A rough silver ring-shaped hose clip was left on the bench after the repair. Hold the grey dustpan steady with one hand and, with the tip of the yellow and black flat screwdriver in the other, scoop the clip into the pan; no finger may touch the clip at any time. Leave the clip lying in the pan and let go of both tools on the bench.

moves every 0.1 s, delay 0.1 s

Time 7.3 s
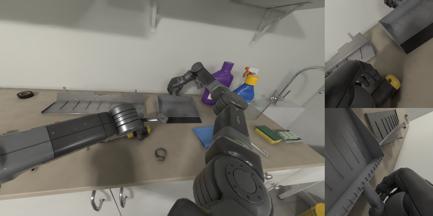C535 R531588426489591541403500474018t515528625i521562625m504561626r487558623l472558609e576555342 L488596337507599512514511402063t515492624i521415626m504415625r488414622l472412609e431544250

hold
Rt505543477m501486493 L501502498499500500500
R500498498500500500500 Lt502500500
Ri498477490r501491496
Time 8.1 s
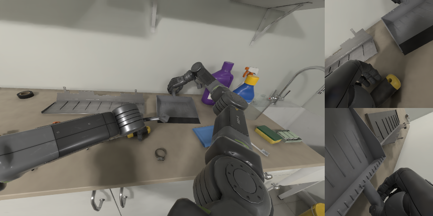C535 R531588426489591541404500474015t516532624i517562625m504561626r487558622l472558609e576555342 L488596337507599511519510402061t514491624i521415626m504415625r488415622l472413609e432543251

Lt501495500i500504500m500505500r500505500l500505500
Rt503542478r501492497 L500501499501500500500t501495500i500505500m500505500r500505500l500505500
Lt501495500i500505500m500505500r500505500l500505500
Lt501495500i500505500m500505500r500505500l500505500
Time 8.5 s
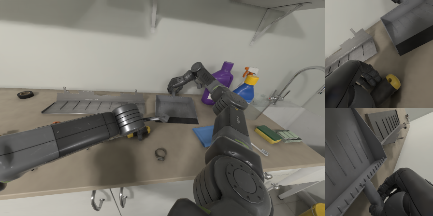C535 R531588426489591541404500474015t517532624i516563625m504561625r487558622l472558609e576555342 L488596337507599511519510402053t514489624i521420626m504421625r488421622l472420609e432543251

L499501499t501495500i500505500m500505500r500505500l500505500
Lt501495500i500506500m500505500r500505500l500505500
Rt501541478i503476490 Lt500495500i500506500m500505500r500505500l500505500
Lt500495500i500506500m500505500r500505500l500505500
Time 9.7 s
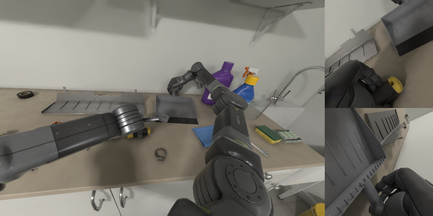C535 R530588426489591541403500474016t517531624i529563626m503559625r487557622l472558609e576555342 L487596337507599512519510402030t515481624i521435626m504438626r488439622l472438609e432543251

Ri491485494r501491496 Lt504458485i499524492m500509495
Rt503544477i498482492 Lt505454481i499525490m500511495
Li498526489m501513494r501507497l501501500
Li498527488r501508497l501502500
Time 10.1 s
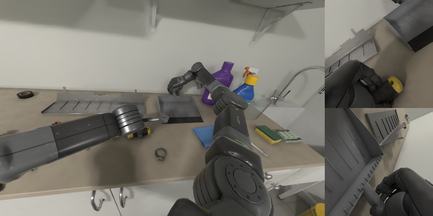C535 R531588426489591541404500474016t514530625i521561625m503560625r487559622l472558609e576555342 L487596337507599512519510402026t515478624i522436626m504438625r487442622l472441609e432544251

L500501499i492525489r501509496
Lt505454480l500502499
hold
hold
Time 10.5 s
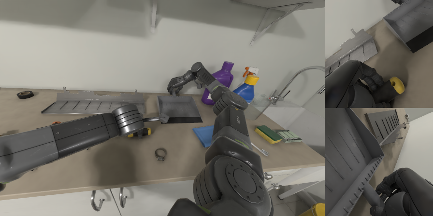C535 R531588426489591541404500474015t514530624i520561625m502560625r487559622l472558609e576555342 L487596337507599512519510402025t516479624i525438626m505439625r487443622l473443609e432544251

Ri500480492m502486493
hold
Li494527488
hold
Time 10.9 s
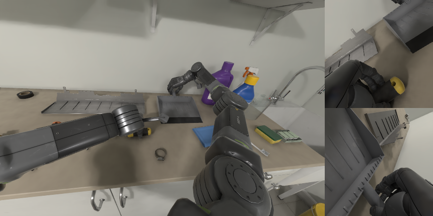C535 R531588426489591541403500474015t515530625i523561625m503560625r487559622l472558609e576555342 L487596337507599512519510402025t516478624i526438626m505439625r487443622l473444608e432544251

L500502498
hold
hold
hold
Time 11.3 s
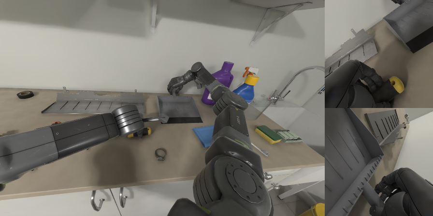C535 R531588426489591541403500474016t515530625i523561625m503560625r487559622l472558609e576555342 L487596337507599512519511402025t516478624i523437626m505439625r487443622l473444608e432544251

hold
L500501499
L500497499
L500492498
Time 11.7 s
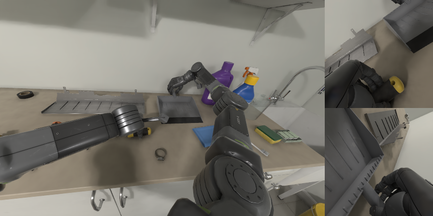C535 R531588426489591541403500474016t515530625i523561625m503560625r487559622l472558609e576555342 L487596337507599512519510402025t516478624i523437626m505439625r487443622l473444608e432544251

L502481498500501499500
R499498497 L505472496500503497500
R495497494500502500500 L514465491500508492500
R490496490500504500500t503543478i497481492 L522465486501512486500e490495493
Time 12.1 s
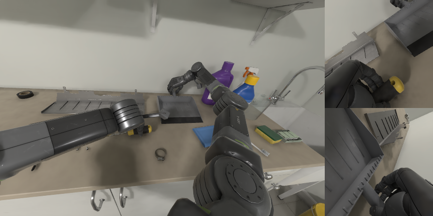C535 R531588426489591541403500474016t515530625i523561625m503560625r487559622l472558609e576555342 L488591337508599511518510402025t517478624i523437626m505439625r487443622l473444608e431541250

R484496485500506500500 L530465480501516479500e487491490
R482497481500508500500 L535465476502518475500e484494488
R485498481500510500500 L536463472502518472500e483495487
R490498483500510501500 L535463470503516471500e483495486
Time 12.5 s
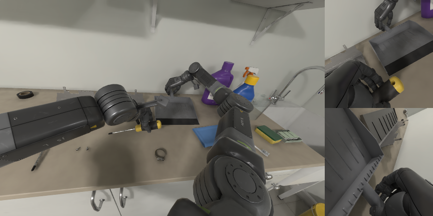C535 R526587421492591541402500481016t515530625i522561625m503560625r487559622l472558609e581555339 L499578331533594509501509400025t517478624i523437626m505439625r487443622l473444608e426538246

R495497488500507501500 L530463469504514470500e483494485
R498497493500504501500 L526465468504512469500e482503486
L520468468504510468500e480512486
R499499498 L515472469505508467500e480522488
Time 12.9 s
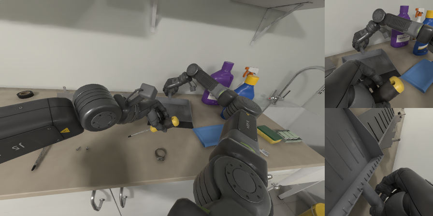C535 R523587417496591542400500490016t515530625i522561625m503560625r487559622l472558609e586556336 L512565321563578504488515402025t517478624i523437626m505439625r487443622l473444608e419537240

L507478471505505467500e480531488
L501484472505503467500e480534487
Rt504544478r502490495 L494489474505500467500e483524486
L488494476505497467500t502456481m500512495r501508497e485523486
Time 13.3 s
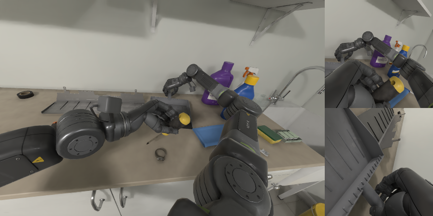C535 R523587417496591542400500491016t515530625i522561625m503560625r487559622l472558609e586556336 L517554309592540501489529405025t517478624i523437626m505439625r487443622l473444608e411546234

L482499480504495469500e487532487
L480501484503495473500
Rr501491496 L484503489502496481500
L490501493501497488500
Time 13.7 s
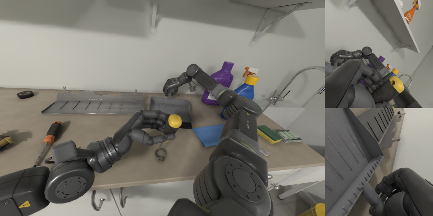C535 R523587417496591542400500491015t515530625i522561625m503560625r488558622l472558609e586556336 L512551302600501508507535407025t516478624i523437626m504439625r487444622l473444608e405557228

L496500496
hold
hold
Ri498480492m502485492
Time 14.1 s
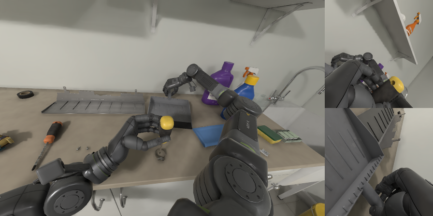C535 R523587417496591542400500491015t515530625i522561625m503560625r488559622l472558609e586556336 L509551301599490511513535407025t516478624i522437626m504439625r487444622l473444608e404563226

hold
hold
hold
L500498497
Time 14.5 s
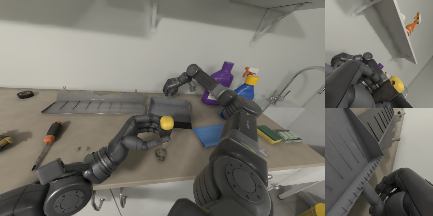C535 R523587417496591542400500491015t516530625i522561625m504560625r488559622l472558609e586556336 L509551301599490510513535407025t516478624i522437626m504439625r487444622l473444608e404563226

hold
hold
Lt501456481r502508496
hold
